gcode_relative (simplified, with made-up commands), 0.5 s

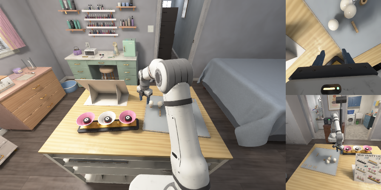R 622 160 958, -1 0 -100, -60 -80 1, 57. Base. Camera 10 153 1514, 78 3 -63, 3 -100 0

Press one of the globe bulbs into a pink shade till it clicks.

G91 G1 X54.8 Y-49.7 Z-19.4 A0.3 B0.0 C35.0 S56.9
